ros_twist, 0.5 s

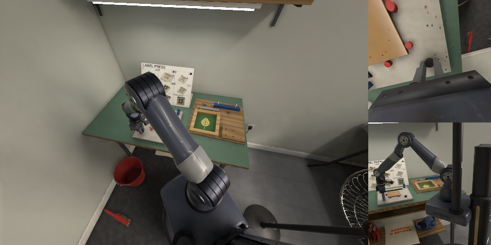R 561 172 39, 0 -1 -100, -79 62 0, 21. Base. Camera 9 121 729, 56 -27 -79, -44 -90 0

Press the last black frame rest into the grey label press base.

twist: {linear: {x: 0.000, y: 0.000, z: -0.009}, angular: {x: 0.00, y: 0.00, z: 0.00}}
gripper: {position: 0.000}
cmd_vel: {linear: {x: 0.000, y: 0.000}, angular: {z: 0.000}}
